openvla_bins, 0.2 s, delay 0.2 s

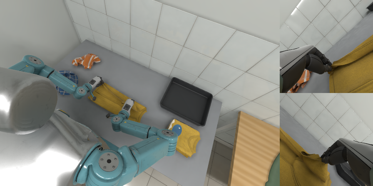R -63 77 897, 15 4 99, 42 -91 -3, 0, tips 14 44 124, 22 51 126, 5 43 123. L -302 -80 1012, 15 4 99, -42 90 3, 0, tips 14 -38 125, 22 -50 126, 3 -49 125. Base. Camera 1692, 7 -47 -88

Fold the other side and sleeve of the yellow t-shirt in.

133 119 129 125 125 129 0 128 128 128 128 128 128 128 128 128 129 126 129 125 127 128 0 128 128 128 128 128 128 128 128 128 128 128 128
